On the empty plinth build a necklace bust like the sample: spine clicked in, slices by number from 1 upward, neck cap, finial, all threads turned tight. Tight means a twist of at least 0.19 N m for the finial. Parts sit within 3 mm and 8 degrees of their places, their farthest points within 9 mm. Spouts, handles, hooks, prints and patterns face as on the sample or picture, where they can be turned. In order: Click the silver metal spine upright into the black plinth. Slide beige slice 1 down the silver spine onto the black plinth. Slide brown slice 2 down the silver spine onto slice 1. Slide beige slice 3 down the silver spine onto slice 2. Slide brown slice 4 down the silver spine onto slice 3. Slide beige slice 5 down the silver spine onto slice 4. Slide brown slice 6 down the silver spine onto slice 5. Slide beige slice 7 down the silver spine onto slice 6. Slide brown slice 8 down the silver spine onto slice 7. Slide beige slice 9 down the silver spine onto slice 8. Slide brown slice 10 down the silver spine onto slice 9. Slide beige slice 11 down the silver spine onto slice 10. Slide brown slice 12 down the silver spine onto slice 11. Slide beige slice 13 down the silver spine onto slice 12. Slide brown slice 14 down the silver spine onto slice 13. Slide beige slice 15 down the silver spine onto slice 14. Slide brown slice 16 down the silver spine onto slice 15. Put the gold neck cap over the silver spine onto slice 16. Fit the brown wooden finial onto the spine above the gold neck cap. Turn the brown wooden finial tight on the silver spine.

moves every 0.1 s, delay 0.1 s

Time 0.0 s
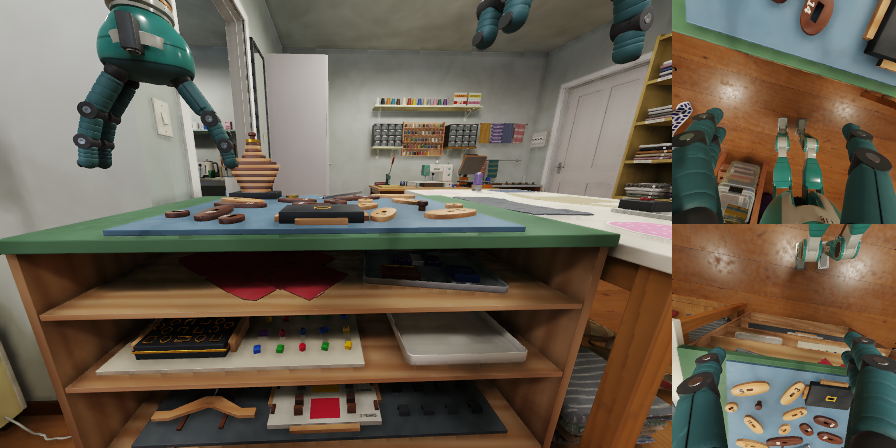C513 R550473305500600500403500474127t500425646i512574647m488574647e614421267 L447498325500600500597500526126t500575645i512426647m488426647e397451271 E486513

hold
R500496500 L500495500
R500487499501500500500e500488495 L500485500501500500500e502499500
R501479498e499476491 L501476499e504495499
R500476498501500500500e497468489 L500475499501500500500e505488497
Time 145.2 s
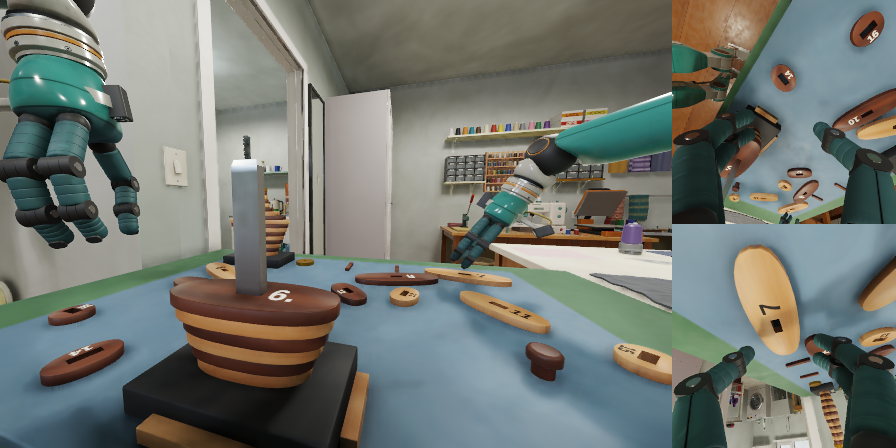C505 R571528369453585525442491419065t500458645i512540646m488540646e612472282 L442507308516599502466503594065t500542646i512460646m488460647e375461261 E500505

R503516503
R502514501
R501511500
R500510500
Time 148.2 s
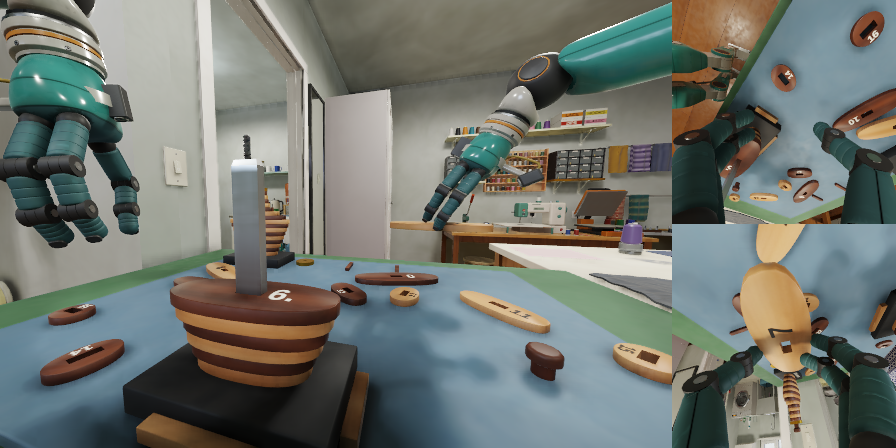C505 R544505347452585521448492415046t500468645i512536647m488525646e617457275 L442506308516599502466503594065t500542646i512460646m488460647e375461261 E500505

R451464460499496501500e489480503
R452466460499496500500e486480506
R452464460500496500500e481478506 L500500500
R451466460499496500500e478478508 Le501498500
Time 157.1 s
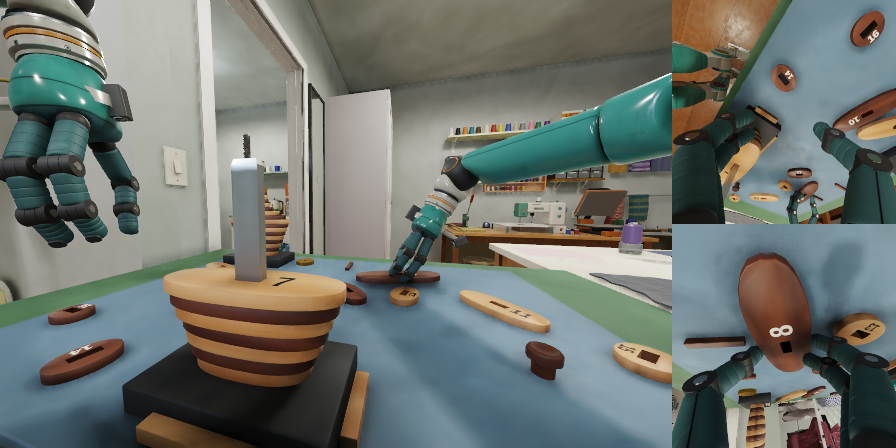C505 R534533366447585499488492401047t500468645i512536646m488528646e587477296 L442506308516599502466503594065t500542646i512460646m488460647e375461261 E500505

R482456476500503500500
R476455467500504500500
R472456461499505500500e520469486
R469456458499505501500e515467486
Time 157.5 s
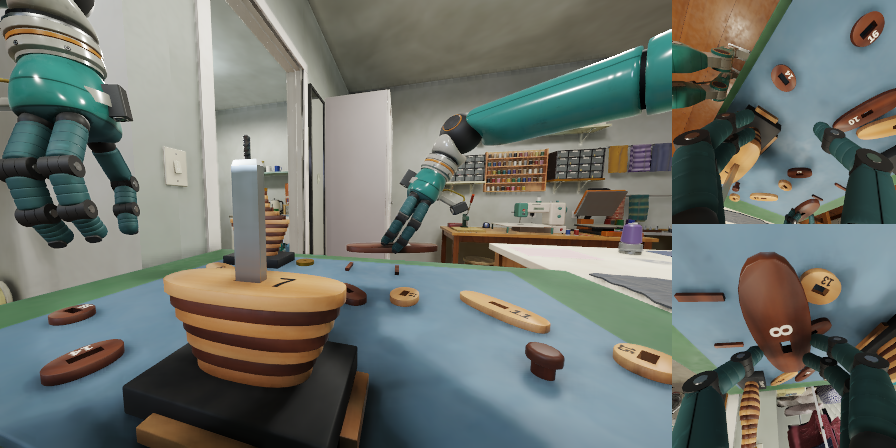C505 R527515358448585502484492402047t500468645i512536646m488528646e595466292 L442506308516599502466503594065t500542646i512460646m488460647e375461261 E500505

R469457458499504501500e509470488
R470457458499504501500e505471489
R470458458499505500500e501471490
R469457458500505500500e497471491
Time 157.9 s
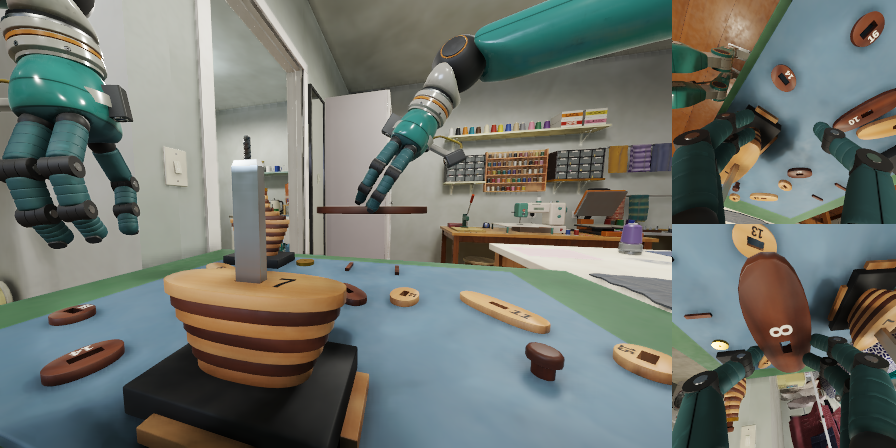C505 R514497340448585506477492403047t500468645i512536646m488528646e600452286 L442507308516599502466503594065t500542646i512460646m488460647e375461261 E500505

R469459458499505501500e493472493
R467460456499505501500e489470492
R466470453499505500500e487472493
R465484450499505500500e484476495
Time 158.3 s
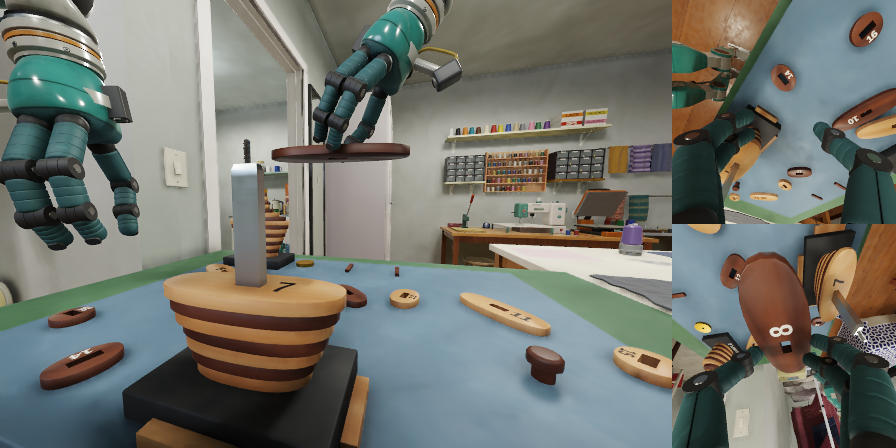C505 R501480321448585510469492405047t500468645i512536646m488528646e598440282 L442507308516599503466503594065t500542646i512460646m488460647e375461261 E500505

R464491451500504501500e482476495
R472507461499503501500e483485499
R481515473499502500500
R491514488
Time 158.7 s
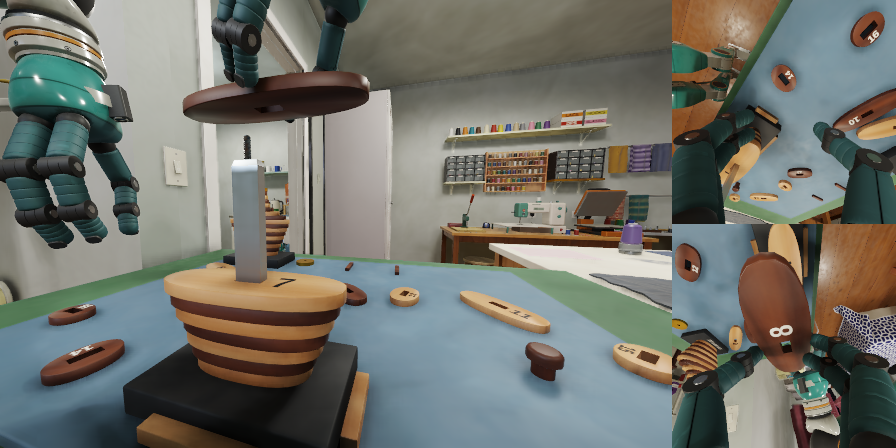C505 R487476302449585513463492408047t500468645i512536646m488528646e590430281 L442507308516599503466503594065t500542646i512460646m488460647e375461261 E500505

R497507496
hold
R501500500
hold
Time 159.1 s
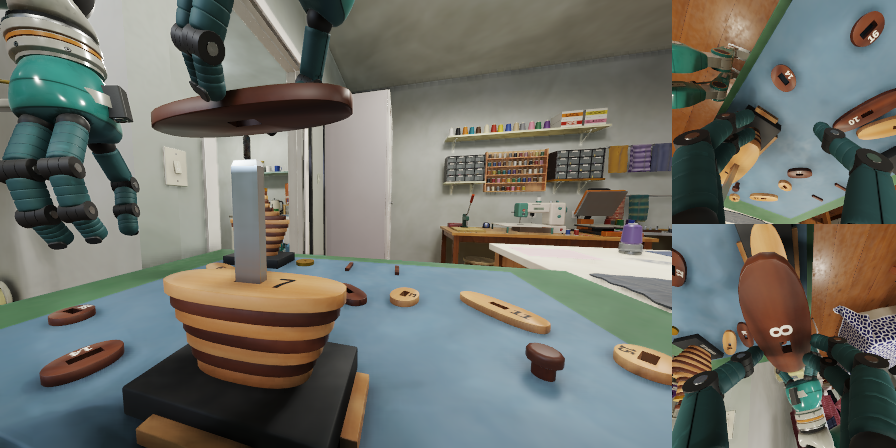C505 R484480298449585513462491408047t500468645i512536646m488528646e588430281 L442507308516599502466503594065t500542646i512460646m488460647e375461261 E500505

hold
R500509501
R500518501500499501500
R500522500500498501500
